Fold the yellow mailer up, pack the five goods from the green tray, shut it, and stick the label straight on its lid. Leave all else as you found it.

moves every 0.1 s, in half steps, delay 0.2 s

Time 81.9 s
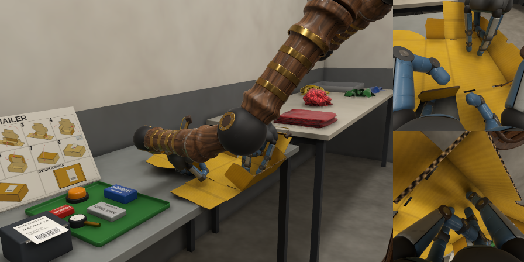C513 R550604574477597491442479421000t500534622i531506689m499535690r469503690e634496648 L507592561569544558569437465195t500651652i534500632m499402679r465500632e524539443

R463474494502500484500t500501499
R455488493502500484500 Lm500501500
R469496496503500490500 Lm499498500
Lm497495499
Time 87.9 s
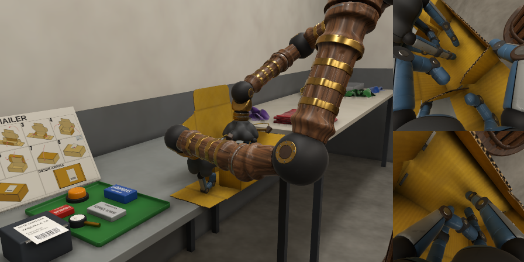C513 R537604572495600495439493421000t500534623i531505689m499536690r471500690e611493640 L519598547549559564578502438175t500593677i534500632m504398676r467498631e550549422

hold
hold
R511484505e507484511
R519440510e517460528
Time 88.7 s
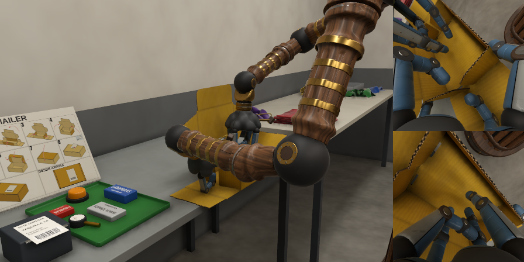C513 R540592574495600494439492421000t500534623i532505689m499536690r468502690e615486645 L519598548549559565579502438172t500591677i534500632m503399677r467498631e551549422

hold
hold
R500500498 L500502498500500500500
hold
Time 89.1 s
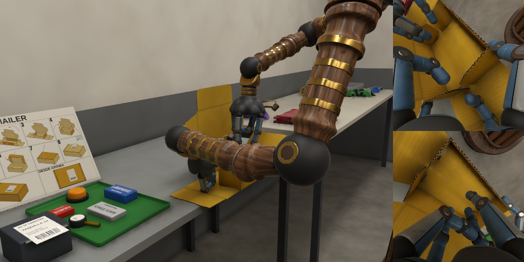C513 R543582577491599489439486422000t500534623i532505689m499536690r468502690e623481651 L519598548549558565579502438172t500591677i534500632m503399677r466498631e551549422

Lt500498503m493509503
L502502500t500496503m490511503
Lt500495504m490513503
R506494503498500502500 L502506500504500496500t500498503m491514503
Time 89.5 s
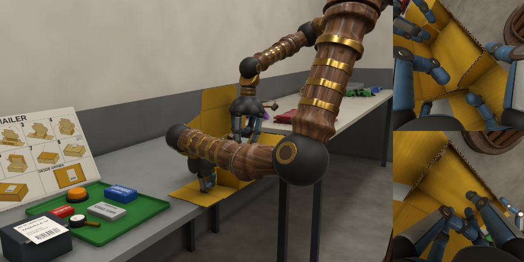C513 R542582577491599489439486422000t500534623i532505689m499536690r468502690e623481651 L519598547548560564579503438169t500586678i534500632m503397677r466500632e551549422

R514470515489500509500 L502512500505498489500t500502502m493515503
R523448527482500516500e591474536 L504520502507498487500t500505499m497515503
R535438540476500519500e617458541 Lt500498497m505504501
R542440551472500521500 Lt500502495m508506501
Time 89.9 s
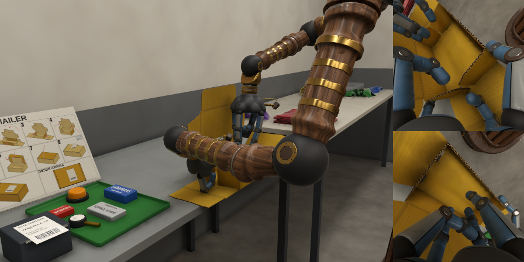C513 R543579578488598485440481422000t500534623i532505689m499536690r468502690e628480653 L519598548550557565579502438170t500589681i534500632m496400678r466500631e551549422

R550458563472500521500 L508520499509500489500t500501495m509508501
R556478570472500519500 Lt500499496m508511502
R561490573472500519500 Lt500496500m505512502
R561498577472500521500 Lt500492505m501514503
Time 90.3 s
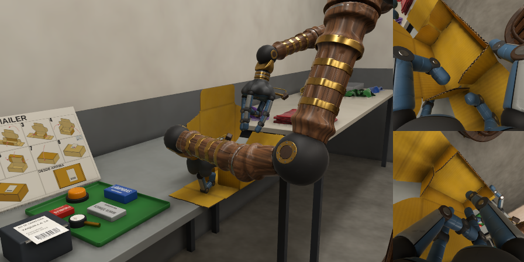C513 R552566589473591468444458428000t500534623i532505689m499536690r468502690e659474660 L519598548549558565579501439174t500593676i534500632m502400678r468500631e551549422

R564502581470500522500
R566504583470500522500e624564439
R566510583471500524500e601574432
R566520581471498524500e572582429
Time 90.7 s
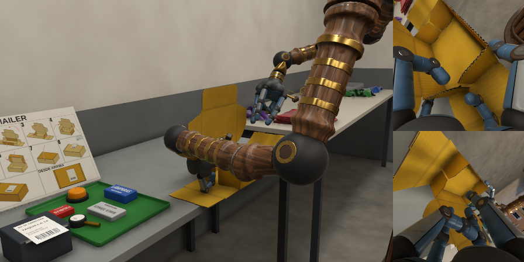C513 R565564606460577450453436440000t500534623i532505689m499536690r468502690e693482653 L519598548549558565579501439169t500591678i534500632m504402679r469499631e550549422

R561536575470498522500e541586433
R556552570470500522500e511586442 L506516501
R549568561474500519500e487578457
R542580551480498514500e467566472
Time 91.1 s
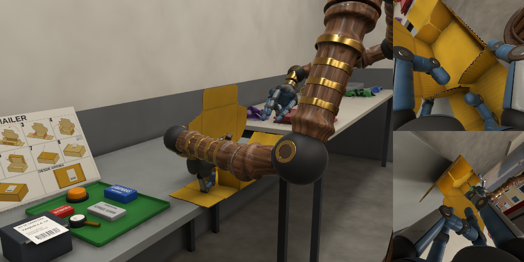C513 R580567624448555435467417456000t500534623i532505689m499536690r468502690e710499637 L519598547549558564579501439169t500591679i534500632m503402679r469499631e550548423

R523590527487498508500e454554483
R500596498e452546487
R472576465e462536488
R453544439e476528487
